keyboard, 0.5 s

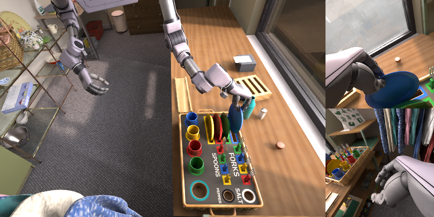R -357 578 657, 71 69 14, 7 14 -99, 26, tips 15 26 125, 22 67 125, 5 67 125, -13 68 122, -33 68 109. L 303 630 497, 12 98 -16, -99 12 0, 0, tips 15 -39 124, 21 -53 126, 5 -53 125, -12 -43 56, -28 -40 50. Base. Camera 851, -7 77 64, 100 9 0

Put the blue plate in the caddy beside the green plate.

R> x1 L> d3 f11 k1 e1 l3
